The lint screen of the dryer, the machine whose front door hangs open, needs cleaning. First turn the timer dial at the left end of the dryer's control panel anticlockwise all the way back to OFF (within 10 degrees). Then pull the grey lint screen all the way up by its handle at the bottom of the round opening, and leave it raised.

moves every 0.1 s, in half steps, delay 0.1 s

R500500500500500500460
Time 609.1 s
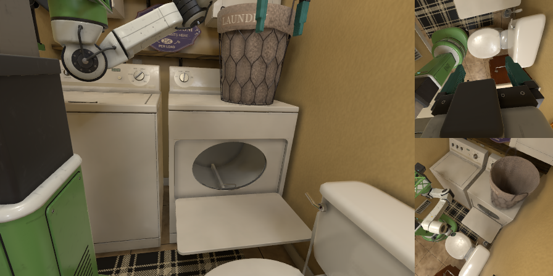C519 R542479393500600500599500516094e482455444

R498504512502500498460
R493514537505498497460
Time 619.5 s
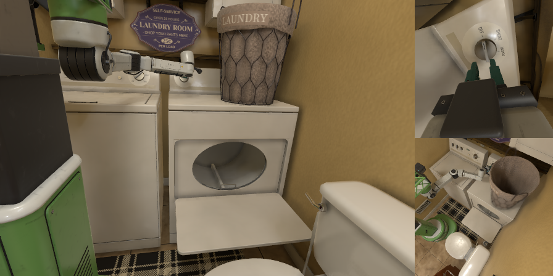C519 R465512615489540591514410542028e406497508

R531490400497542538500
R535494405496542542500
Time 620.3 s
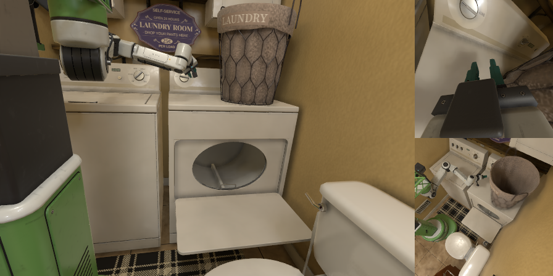C519 R480510573518544588576437516028e386480503

R551518392500532541500
R551520394500532541500e537476499
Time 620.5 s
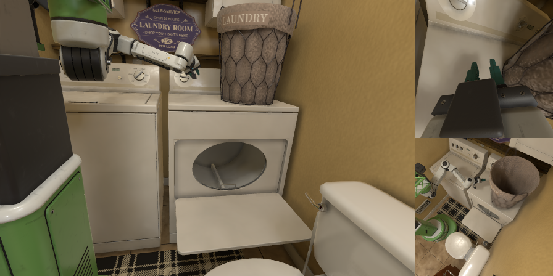C519 R483511565521546587583445509028e388475503

R552522398500530541500e544492504
R554526398500530541500e553510510
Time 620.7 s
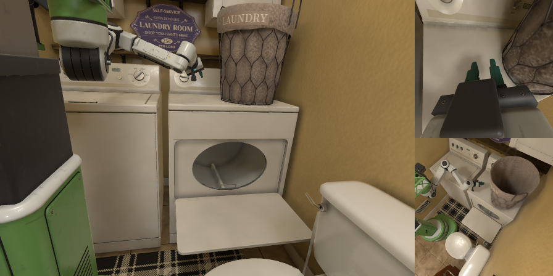C519 R490513550524549584592462496028e391472502

R558530401502530541500e566506509
R559534403502530541500e575492502
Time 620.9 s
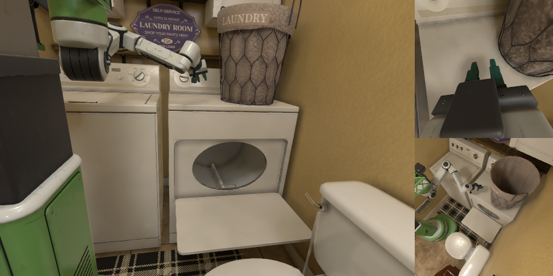C519 R494515543525552582595472488028e397472503

R561536408504530544500e585504502
R562542410503530545500e591514501
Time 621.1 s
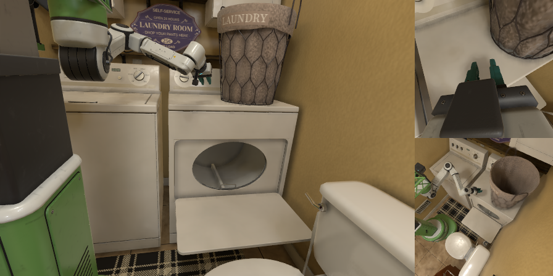C519 R502519530526556579596491474028e405472503

R565550415502530545500e602506491
R566552421503528547500e607498482
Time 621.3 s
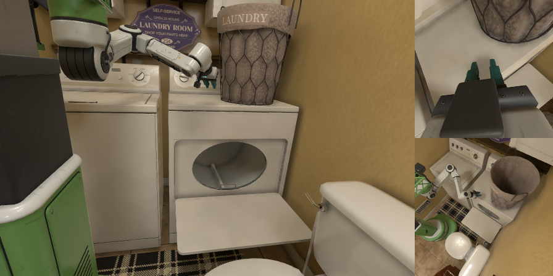C519 R508524520526559577593507464028e414473504

R567558429503528549500e613500473
R569564436500528551500
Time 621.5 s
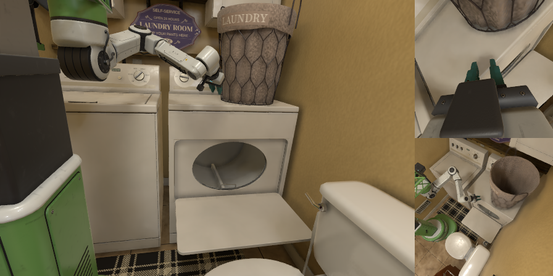C519 R515529512523562575586523454028e426473502

R569570448500526551500
R569578460500524553500
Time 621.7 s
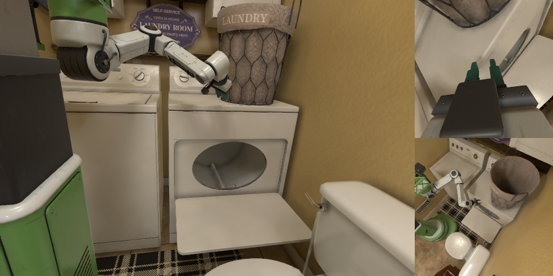C519 R523536505519566573575538446028e438474498

R566584474500522553500
R564590486500520551500
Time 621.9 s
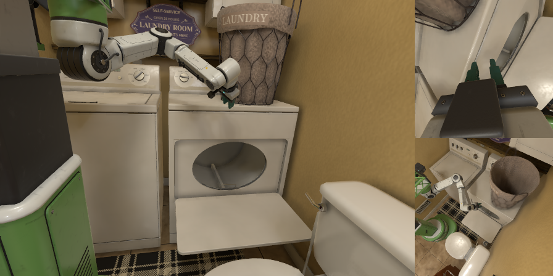C519 R530544501512569572561552440028e450477494

R557594499498516551500
R553594510497512548500
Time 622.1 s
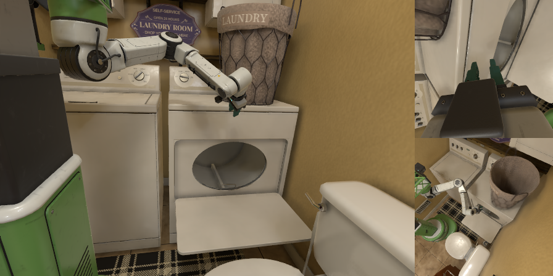C519 R537554499504570571546562436028e461482488

R545588521498510542500
R538580526497508536500
